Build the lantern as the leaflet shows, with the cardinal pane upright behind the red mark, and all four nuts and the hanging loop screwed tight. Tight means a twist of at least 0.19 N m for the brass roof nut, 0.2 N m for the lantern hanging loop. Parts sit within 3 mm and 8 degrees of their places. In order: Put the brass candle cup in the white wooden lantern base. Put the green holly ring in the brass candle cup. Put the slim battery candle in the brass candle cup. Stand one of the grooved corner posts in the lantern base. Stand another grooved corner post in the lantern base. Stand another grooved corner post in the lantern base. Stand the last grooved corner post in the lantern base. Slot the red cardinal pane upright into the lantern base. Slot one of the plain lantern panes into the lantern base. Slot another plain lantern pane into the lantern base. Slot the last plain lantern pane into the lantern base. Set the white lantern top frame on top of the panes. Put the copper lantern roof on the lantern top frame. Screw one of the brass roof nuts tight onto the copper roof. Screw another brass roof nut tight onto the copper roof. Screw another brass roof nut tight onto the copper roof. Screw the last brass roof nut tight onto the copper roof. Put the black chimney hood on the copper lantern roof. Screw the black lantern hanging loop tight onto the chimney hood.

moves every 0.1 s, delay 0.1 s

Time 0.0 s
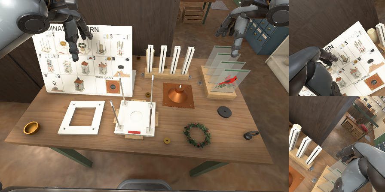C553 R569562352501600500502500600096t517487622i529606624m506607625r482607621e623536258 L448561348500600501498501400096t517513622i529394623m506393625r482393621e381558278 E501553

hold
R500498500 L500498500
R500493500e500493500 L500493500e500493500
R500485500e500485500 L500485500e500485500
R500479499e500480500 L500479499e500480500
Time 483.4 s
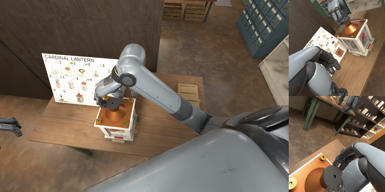C558 R467619318502600499401502486047t516512623i526576625m506575624r486543556e556616290 L390607278499600500439499421044t517484623i526423625m506423625r487460566e386529181 E477557

R500505500
R500505500
R500504500
hold
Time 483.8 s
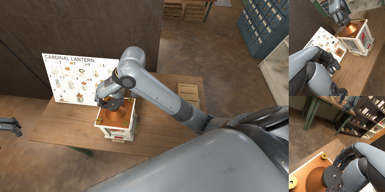C558 R467621318502600499401502486047t516512623i526576625m506575624r486543556e557616289 L390607279499600500439499421044t517484623i526423625m506423625r487460566e386529181 E477557

hold
R500499500t501510499i500495499
Rt500504500i500498500m500498500
R500499500t500499500i500501500m500501500
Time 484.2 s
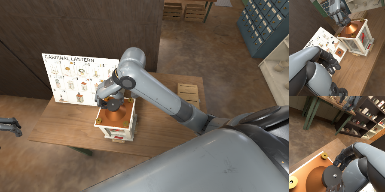C558 R467621318502600499401502486048t516512623i526576624m506575624r486543556e557616289 L390607278499600500439499421044t517484623i526423625m506423625r487460566e386529181 E477557

R500499500t500499500
Rt500498500i500502500m500502500
R500499500t500498500i500502500m500502500
Rt500496500i500505500m500505500
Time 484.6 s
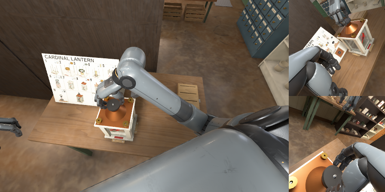C558 R467621318502600499401502486051t516510623i526578625m506577624r486543556e557616289 L390607278499600500439499421044t517484623i526423625m506423625r487460566e386529181 E477557

R500497500t501492500i501511500m500511500r500499504
R500488500t501495500m500510500r500499505
R500481499t501498500r500499505
R501486500m500503500r500499505
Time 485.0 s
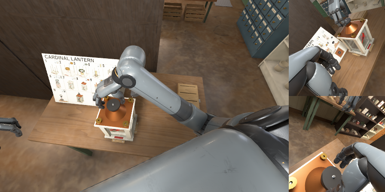C558 R467616318502600499401501486068t516504624i527588625m506588625r487542561e555616291 L390607278499600500439499421044t517484623i526423625m506423625r487460566e386529181 E477557

R501495500r500499505
Rr500499504
R500500500r500499503
R502499501t500503500i500497500m500497500
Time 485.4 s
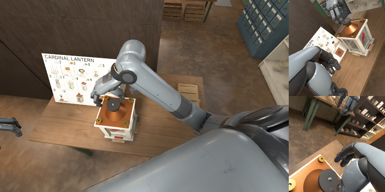C558 R467615318502600499401502486068t517504624i527589625m506589625r487541566e555615292 L390607278499600500439499421044t517484623i526423625m506423625r487460566e386529181 E477557

R510496502500499500500t500505500i499495500m500495500
R520493503t500505500
R535494505500498500500t500505500i500495500m500495500e518501489
R548499507500497500500t500501500i500499500m500499500e527502483
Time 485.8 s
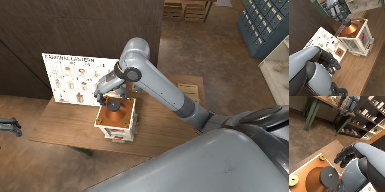C558 R473613319502600499401501485059t517509624i527584625m506584625r487540567e560616289 L390607278499600500439500421044t517484623i526423625m506423625r487460566e386529181 E477557

R555502508500496500500t500505500i500497500m500498500r500500499e542495486
R558503509500496500500t500501500m500498500r500499500e550489487
R559503509500496500500t500502500m500498500r500499500e553483485
R558504509499496500500t500506500i500496500m500496500r500500499e547483481
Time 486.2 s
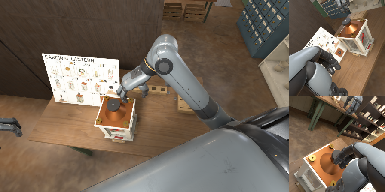C558 R497613322501600500402501480053t517512624i527581625m506582625r487540566e579612282 L390607278499600500439500421044t517484623i526423625m506423625r487460566e386529181 E477557

R557506507499497500500t500501500i500499500m500499500r500501500e544480477
R557510503500497499500i500501500e537484471
R555517496500496499500i500502500m500501500r500500501e535481464
R551524490500496500500m500501500e530481458
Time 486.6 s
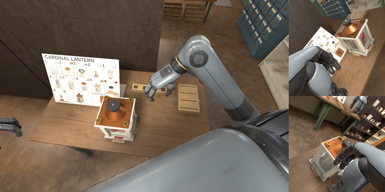C558 R521617324500600500403500474050t517514624i527580625m506580625r487540566e596604269 L390607278499600500439499421044t517484623i526423625m506423625r487460566e386529181 E477557

R546531484500497500500t500499500
R541535479500497500500
R537537476500497499500
R536538475500497499500
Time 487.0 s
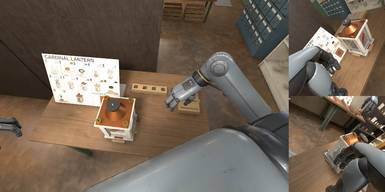C558 R541630316500600500405500469052t517513624i527581625m506581625r487540567e602599248 L390607279499600500439499421044t517484623i526423625m506423625r487460566e386529181 E477557

R535539475
R535538475499498500500
R536538475500497499500
R536538475500497499500e491495472
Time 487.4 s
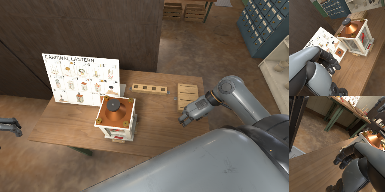C558 R556647305500600500406499466052t517513624i527581625m506581625r487540567e602593231 L390607279499600500439499421044t517484623i526423625m506423625r487460566e386529181 E477557

R534539476500497500500e490498476
R532540477500497500500e494495483
R528540480e497496490
R522538484500498499500e497501496
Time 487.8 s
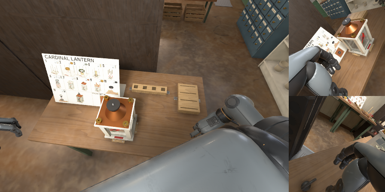C558 R572667293500600500408499462052t517513624i527581625m506581625r487540567e599592224 L390607279499600500439500421044t517484623i526423625m506423625r487460566e386529181 E477557

R512531491
R505522497
R501511500500500500500
R500503500
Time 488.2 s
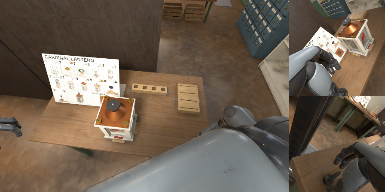C558 R576676291500600500408500460052t517513624i527581625m506581625r487540567e597593224 L390607278499600500439499421044t517484623i526423625m506423625r487460566e386529181 E477557

hold
hold
R500507499t500503500i500497500m500497500
R500513499t500505500i500495500m500495500
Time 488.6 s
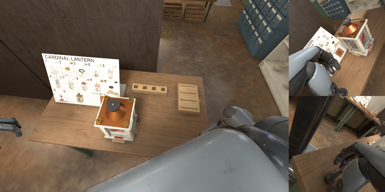C558 R576678291500600500408500460051t517513624i527581625m506581625r487540567e597594225 L390607279499600500439499421044t517484623i526423625m506423625r487460566e386529181 E477557

R500514500t500505500m500495500
R500512501500499500500t500504500i500495500m500495500
R500508500t500504500i500495500m500495500
Rt500504500i500495500m500495500
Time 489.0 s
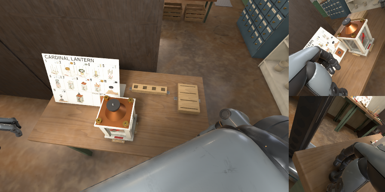C558 R576683291500600499409500460040t517518624i526574625m506574625r487540567e597596226 L390607278499600500439499421044t517484623i526423625m506423625r487460566e386529181 E477557

Rt500504500i500495500m500495500
Rt500504500i500495500m500495500
Rt500505500i500495500m500495500
Rt500506500i500495500m500495500
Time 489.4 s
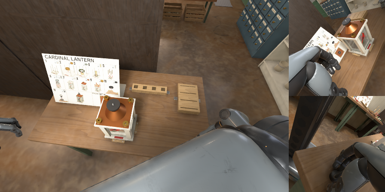C558 R576683291500600500409500460032t517519624i525568625m506567625r487540567e597596226 L390607279499600500439499421044t517484623i526423625m506423625r487460566e386529181 E477557

Ri500495500m500495500
Rt500507500i500495500m500495500
Rt500507500i500495500m500495500
Rt500507500i500495500m500494500
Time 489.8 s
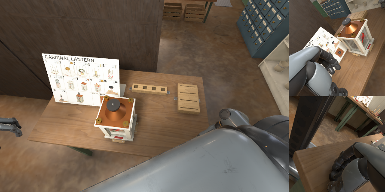C558 R576682291500600500409500460023t516523624i525563625m506562625r487540567e597595227 L390607279499600500439499421044t517484623i526423625m506423625r487460566e386529181 E477557

Rt500508499i500495500m500494500
Rt500504499i499494500m500499500
Rt501508498i500498499m500498498
Rt501513497i500497498m500496497r500500498
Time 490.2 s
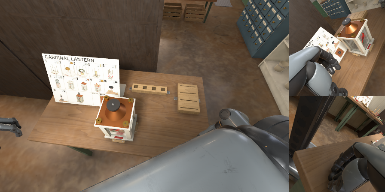C558 R576683291500600500409500459019t516524624i525559625m506560625r487540567e597595226 L390607279499600500439499421044t517484623i526423625m506423625r487460566e386529181 E477557

Rt502518496i500495498m500494497r500500497
Ri500494498
R498499500r500500497
R494490501500498501500m500493497r500500497
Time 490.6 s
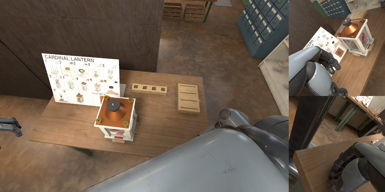C558 R575682291500600500409500459016t517527624i525560625m506560625r487540563e597595226 L390607278499600500439499421044t517484623i526423625m506423625r487460566e386529181 E477557

R488479503500494500500
R478468505500489500500r500500497
R469461507500485500500
R463457509500482500500
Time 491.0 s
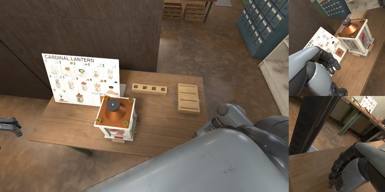C558 R565667294500600500418500443016t517527624i525560625m506560625r487540560e600593229 L390607279499600500439499421044t517484623i526423625m506423625r487460566e386529181 E477557

R461456510500481500500r500501497
R461456510500481500500
R460457510500481501500e515497547
R460457510499481501500e520488561
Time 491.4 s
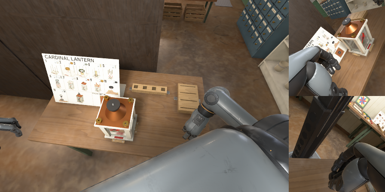C558 R549651297500600501435501424016t517527624i525560625m506560625r487541557e606593243 L390607279499600500439499421044t517484623i526423625m506423625r487460566e386529181 E477557

R461457510499481500500t501514496r500501499e516484570
R461457510500480500500e508482576
R459457510500480501500e497482579
R457461510499480501500e482491576
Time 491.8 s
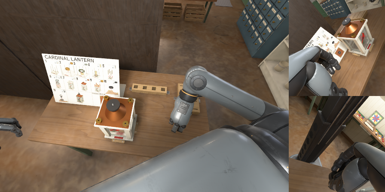C558 R529630302501600501464501407016t517527624i525560625m506560625r487542556e609586276 L390607278499600500439499421044t517484623i526423625m506423625r487460566e386529181 E477557

R455466511499479501500
R451472512499477501500
R447478513499475501500e440510563
R444483513500473501500e436492564
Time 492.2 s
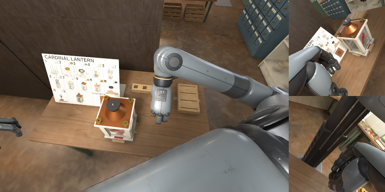C558 R511620307501600500494500400016t517527624i525560625m506560625r487542556e589589305 L390607279499600500439499421044t517484623i526423625m506423625r487460566e386529181 E477557

R443487514500473500500e435474561
R442488514500473500500e432464553
R442489514500472501500e429458543
R445490513500474501500e432458530
